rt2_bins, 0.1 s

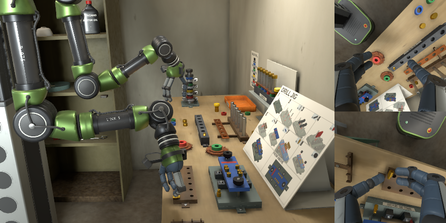R 434 -231 35, 1 0 -100, -36 93 0, 21, tips 0 -20 130, 12 18 131, -12 19 131. L 482 297 201, 0 0 -100, 77 64 0, 78, tips 0 48 146, 12 -47 147, -12 -47 147. Base. Camera 410 -1038 531, 2 96 -29, 100 -3 -4

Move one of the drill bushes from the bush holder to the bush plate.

0 128 128 128 128 128 128 211 128 128 128 128 128 128 128 128 128 128 128 128 128 128 128 96 128 128 128 128 128 128 128 128 128 128 128 128
